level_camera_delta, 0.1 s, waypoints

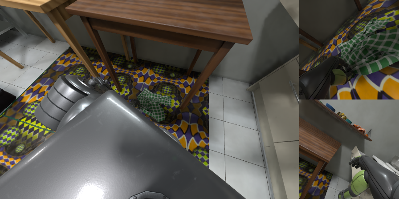R 392 83 152, 6 91 42, 34 -41 85, 90, tips 15 -6 124, 21 99 125, 4 99 125, -13 100 122, -28 98 106. L -120 895 394, -1 100 -1, -34 -2 -94, 0, tips 21 -54 121, 20 -69 125, 4 -44 122, -13 -54 121, -28 -56 109. Base. Head 40 62. Camera 958, 0 88 47, 100 0 0

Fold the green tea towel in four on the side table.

R500500501498500500500t501499500m500500500r500499500l500501500 L500500500500500499500t498481489i500515496m501502498r500500500 B500501500 E500500
